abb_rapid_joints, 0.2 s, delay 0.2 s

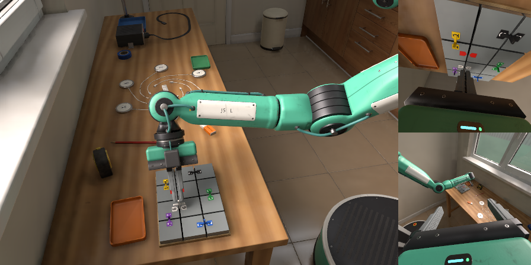R joints 54 24 -21 105 -84 87 -46, 575 -70 473, 2 90 -43, 95 12 30, 110. L joints 43 7 39 59 -56 -101 92, 571 610 54, -41 40 -82, -71 -70 1, 2. Torso joints 740. Camera 259 910 612, 47 -59 -65, -81 -59 -5
T_ROB_R: MoveAbsJ [54.0,23.8,-20.5,104.7,-83.5,87.2,-45.7], vmax, fine, tool0;
T_ROB_R: g_MoveTo 110.0;
T_ROB_L: MoveAbsJ [42.9,6.9,38.8,58.8,-56.3,-100.5,91.9], vmax, fine, tool0;
T_ROB_L: g_MoveTo 1.7;
Set_torso [740.0];

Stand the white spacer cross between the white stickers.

T_ROB_L: MoveAbsJ [43.0,7.0,38.9,58.1,-56.1,-100.0,92.3], vmax, fine, tool0;
T_ROB_L: g_MoveTo 0.0;
